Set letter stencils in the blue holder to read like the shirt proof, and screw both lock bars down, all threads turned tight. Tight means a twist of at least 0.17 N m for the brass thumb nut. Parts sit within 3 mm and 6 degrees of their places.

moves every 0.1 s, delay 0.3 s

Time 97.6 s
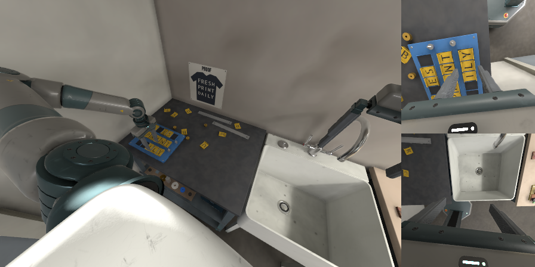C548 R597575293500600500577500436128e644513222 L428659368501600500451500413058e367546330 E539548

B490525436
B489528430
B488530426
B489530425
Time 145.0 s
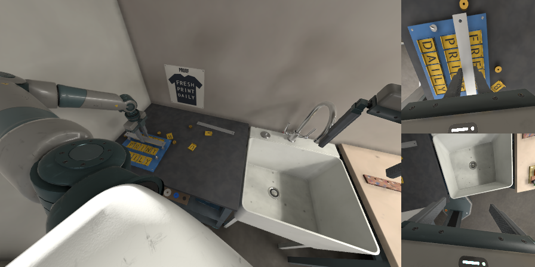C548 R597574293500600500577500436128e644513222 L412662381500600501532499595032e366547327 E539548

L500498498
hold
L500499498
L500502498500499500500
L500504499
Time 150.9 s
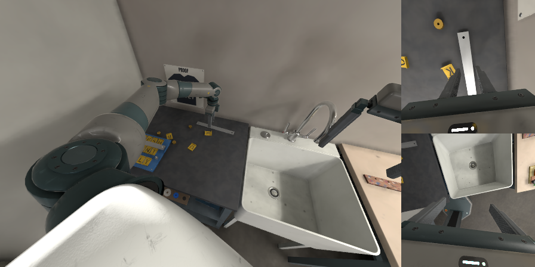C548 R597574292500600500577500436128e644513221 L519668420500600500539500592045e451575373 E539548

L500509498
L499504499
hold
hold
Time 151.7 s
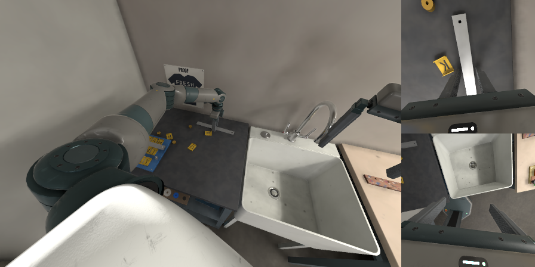C548 R597574292500600500577500436128e643512221 L526675417500600500539500592045e458579372 E539548

hold
hold
hold
hold
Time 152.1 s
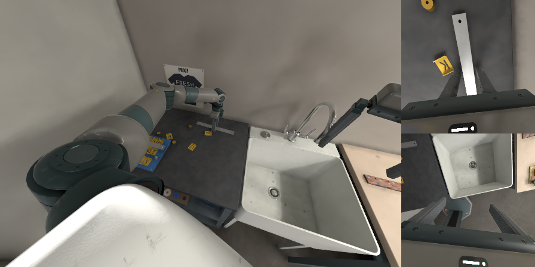C548 R597574292500600500577500436128e643513221 L526675417500600500539500592033e458579372 E539548

L500484499
L499470499
L495460497
L488462493
L473471486500499500500
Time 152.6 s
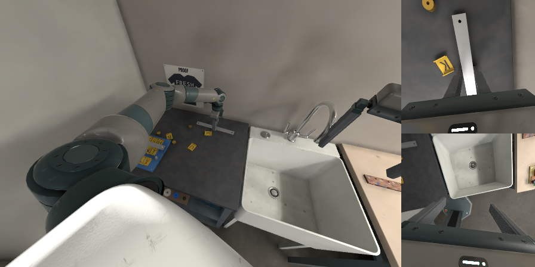C548 R597574292500600500577500436128e643512221 L526673416500600500539500592032e458579372 E539548

L459479480
L446488474e442488495
L439494471500499500500e437489491
L436497469e436490487
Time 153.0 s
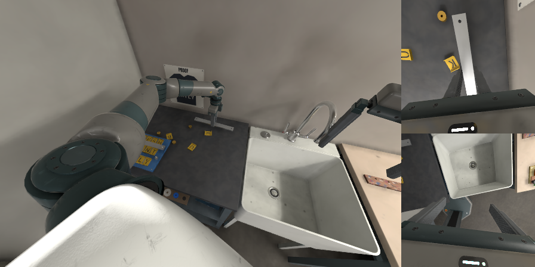C548 R597574292500600500577500436128e643512221 L520662414500600500539500592032e450573374 E539548

L435499468499499500500e438491484
L435499468499499500500
L435499468
L435498469499498500500
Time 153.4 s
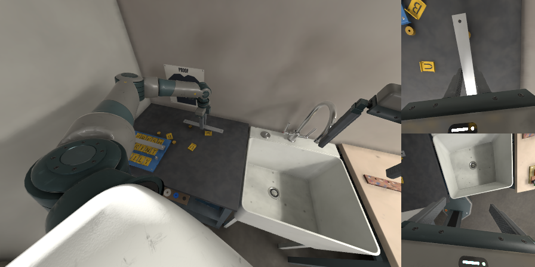C548 R597574292500600500577500436128e644513221 L501660406500600501538499592032e429569371 E539548

L435498469
L435498468
L435498468500499501500
L435498468500499501500
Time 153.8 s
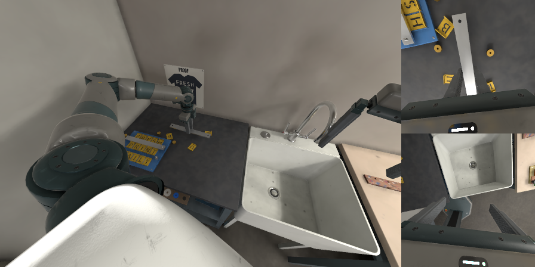C548 R597574292500600500577500436128e644513221 L479661396501600501537499593032e407565364 E539548

L436498469
L436498469499499500500
L436498469500498500500
L435498469
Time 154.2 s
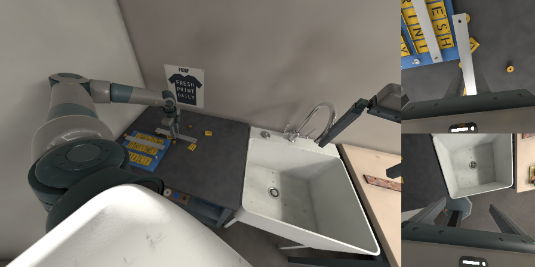C548 R597574293500600500577500436128e644513221 L457661386500600501535499594032e389560352 E539548

L435498468e463477456
L436498469499499501500e467478455
L437498470
L442499472499499500500
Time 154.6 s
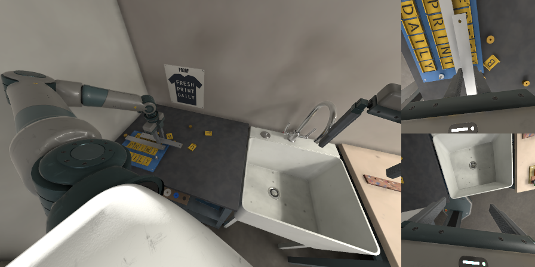C548 R597574293500600500577500436128e644513221 L436661376500600501534499594032e374553338 E539548

L449499475500499500500
L460502480
L470504485500499501500
L482504490500499501500
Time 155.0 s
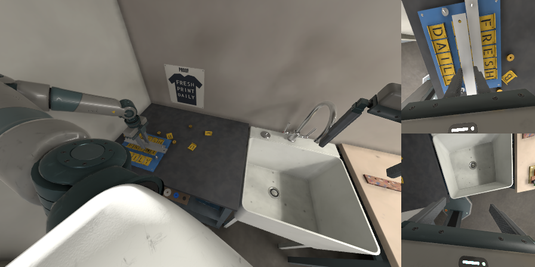C548 R597574293500600500577500436128e644513222 L415660367500600500533500594032e363545323 E539548

L492502495
hold
hold
hold
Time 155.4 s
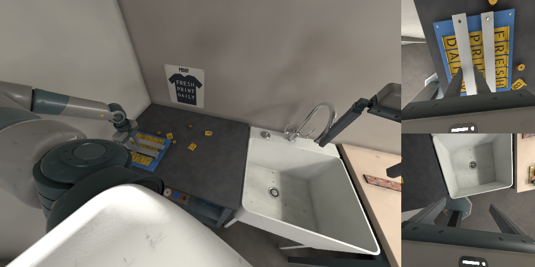C548 R597574293500600500577500436128e644513222 L406662363500600500532500595032e360540316 E539548

hold
L500500498
L500503498500501500500
L500505498
L500506499
L501506499
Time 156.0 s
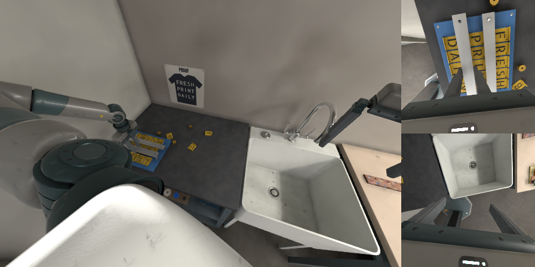C548 R597574293500600500577500436128e644513222 L405662363500600500532500595032e360540316 E539548

L501505499
L500505498501500500500
L500505498
L500506498
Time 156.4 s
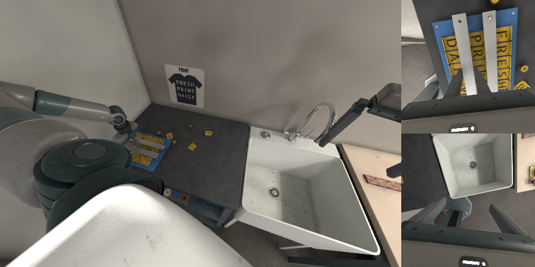C548 R597574293500600500577500436128e644513222 L405665362500600500533500595032e360541317 E539548

L500506499
L500506499500500500513
hold
hold
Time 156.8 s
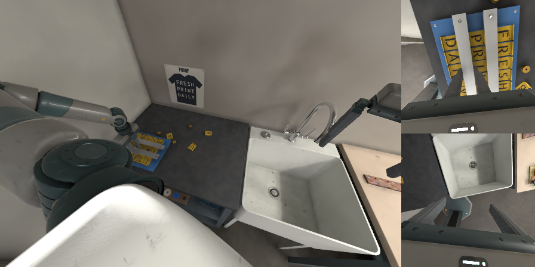C548 R597574293500600500577500436128e644513222 L405667362500600500532500595032e361541318 E539548

hold
hold
hold
L500484499e495500490
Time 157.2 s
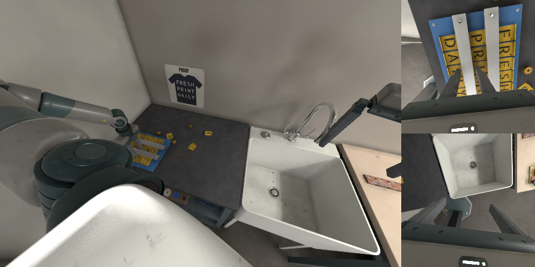C548 R597574293500600500577500436128e644513222 L405669363500600500532500595045e361542320 E539548

L502472500e492495484
L510471505
L519480512500499500493
L532491522500498500500
L541497531500496500500
L549499536500495500500
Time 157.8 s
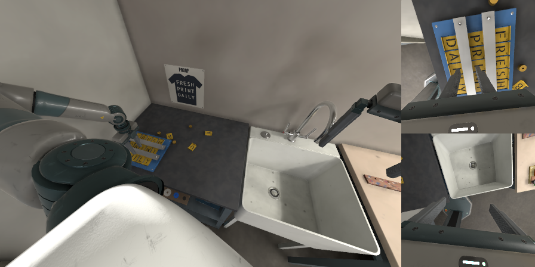C548 R597574293500600500577500436128e644513222 L406663363500600500532500595045e360541316 E539548

L553499539500495500500
L556498540500495500500
L557498540500495500500
L557498540500495500500
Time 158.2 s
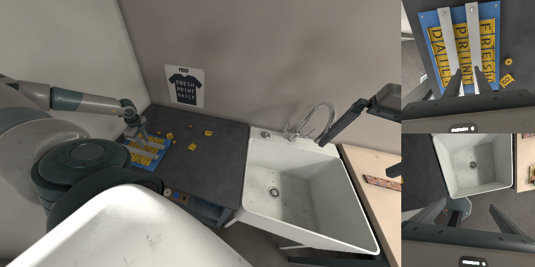C548 R597574293500600500577500436128e644513222 L418661372500600500529500596038e365546326 E539548

L557499541501494500500
L557499541501494500500
L557499541501495500500e548517541
L557498540501495500500
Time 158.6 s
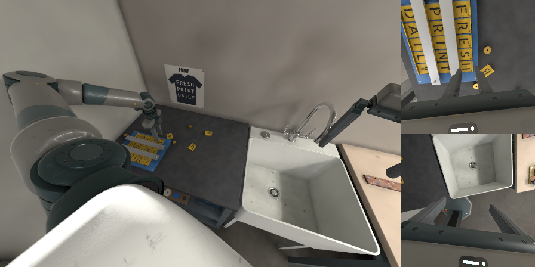C548 R597574293500600500577500436128e644513222 L437661386500600499523501597038e376554341 E539548

L557498541501495500500
L556498540501495500500
L555500539501495500500
L549505535501495500500
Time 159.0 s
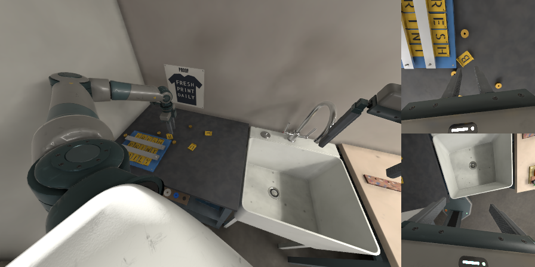C548 R597574293500600500577500436128e644513221 L456661400500600500517500599038e391561354 E539548

L541511530501495500500
L528518520501495500500
L516522511
L507517504
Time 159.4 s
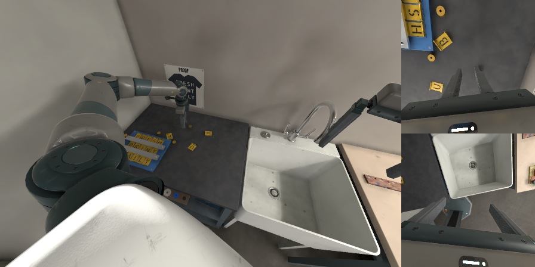C548 R597574292500600500577500436128e644513221 L474662413500600500511501599038e409566365 E539548

hold
hold
hold
hold
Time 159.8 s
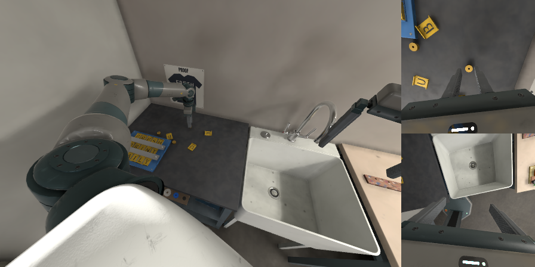C548 R597574292500600500577500436128e644512221 L481668419500600500507500600038e419570368 E539548

L499508499500499500500
L498515500
L499517500
L500512499
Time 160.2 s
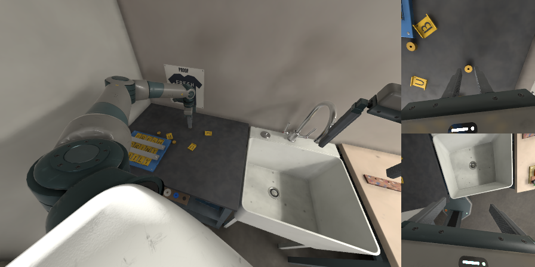C548 R597574292500600500577500436128e644513221 L482669419500600500507500600038e420571368 E539548

hold
hold
L500499499
L499499499500500500478
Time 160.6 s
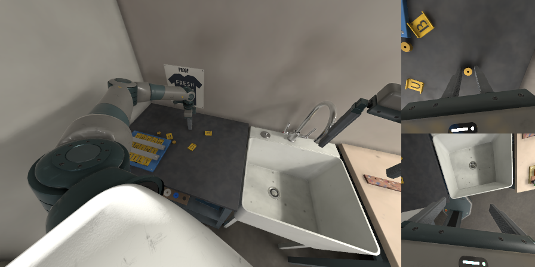C548 R597574292500600500577500436128e644513221 L481674419500600500506500600038e421573368 E539548

hold
hold
hold
hold
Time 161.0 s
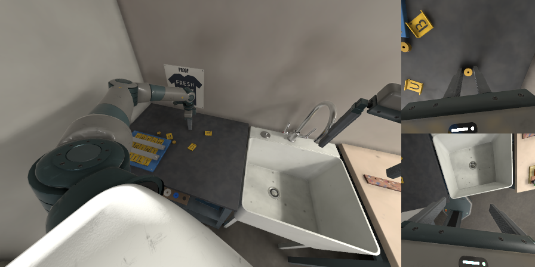C548 R597574292500600500577500436128e644513221 L481675419500600500506500600023e421573368 E539548

L500499499501500500490
hold
hold
L500499498500500500500
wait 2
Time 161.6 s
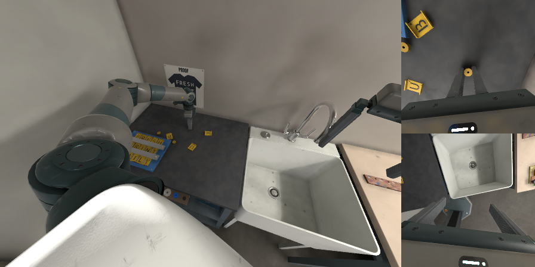C548 R597574293500600500577500436128e644513221 L481675419500600500506500600023e421573368 E539548

L500484498
L500470498
L497461494
L491464487
L480473474500499500500e471482491
L470483462
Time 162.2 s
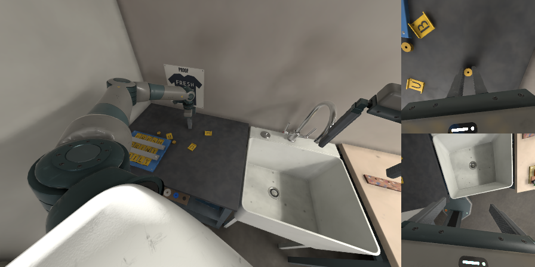C548 R597574292500600500577500436128e644513221 L481671419500600500506500600023e420572368 E539548

L461491450499498500500
L457496444499498500500
L455498441499498500500
L455499441
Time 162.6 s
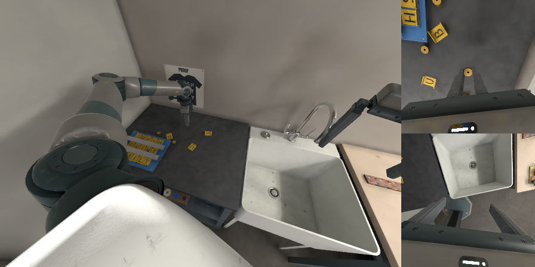C548 R597574292500600500577500436128e644513221 L476662413500600501505499600023e410566365 E539548

L455499441499499500500
L456499442499498500500
L459498446
L463499452499498500500
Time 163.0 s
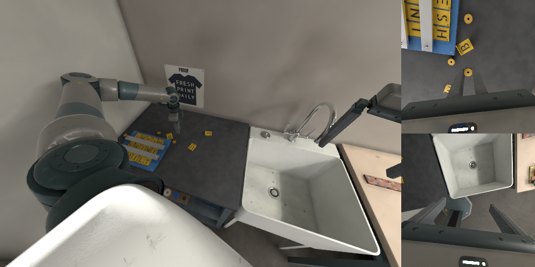C548 R597574292500600500577500436128e644513221 L461661395500600501503499600023e392561355 E539548

L471502462
L479504472
L488504483
L494502491500499500500
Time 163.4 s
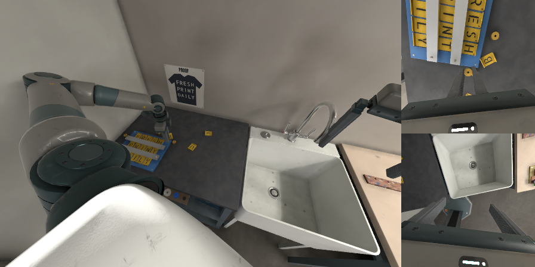C548 R597574293500600500577500436128e644513222 L447661377500600501501499600023e378556343 E539548

L498500496
hold
hold
hold
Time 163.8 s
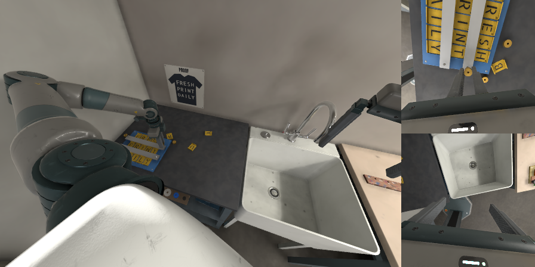C548 R597574293500600500577500436128e644513222 L442662370500600500501500600023e374553339 E539548

L500500499
L499502499500501500500
L499505499
L499506499
L500506499
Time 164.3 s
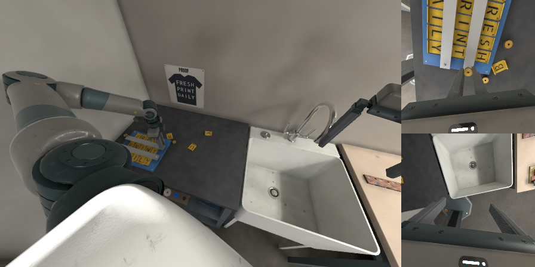C548 R597574293500600500577500436128e644513222 L441663370500600500500500600023e374553339 E539548

L500506498
L500506498
hold
hold
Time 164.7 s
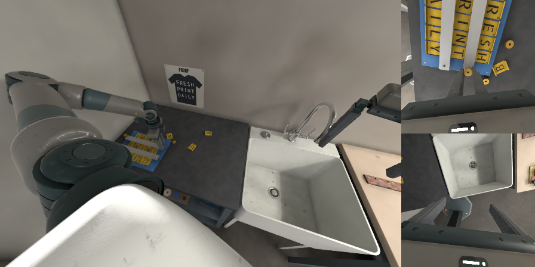C548 R597574293500600500577500436128e644513222 L441665370500600500501500600023e374554339 E539548

hold
L500501498
L500501498500504500500
L500501498500523500500
L500501499500545500500
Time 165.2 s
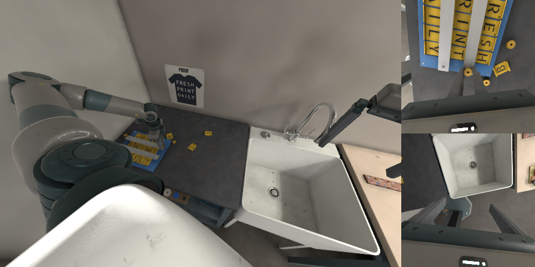C548 R597574293500600500577500436128e644513222 L441666370500600500501500600022e375554340 E539548

L501501498500562500500
L501501498500569500500
L500501498500572500500
L500501498500572500500
